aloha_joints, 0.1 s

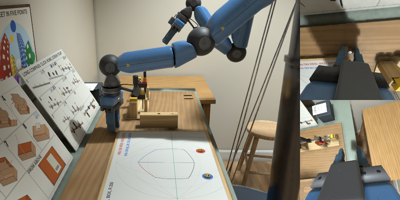R joints 9 -1 144 6 -107 -6, 459 -256 260, 59 0 -80, 0 -100 0, 40. L joints 7 42 41 0 -83 -22, 658 291 29, 0 0 -100, -26 -97 0, 29. Torso joints 765. Base. Camera 495 1310 475, 3 -95 -32, -100 -3 -1
[0.129, 0.741, 0.712, -0.002, -1.456, -0.389, 0.31, 0.166, -0.018, 2.522, 0.104, -1.873, -0.101, 0.42, 0.765, 0.000, 0.000, 0.000]

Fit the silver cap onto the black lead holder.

[0.129, 0.741, 0.713, -0.002, -1.456, -0.389, 0.00, 0.166, -0.018, 2.522, 0.104, -1.873, -0.102, 0.42, 0.765, 0.000, 0.000, 0.000]
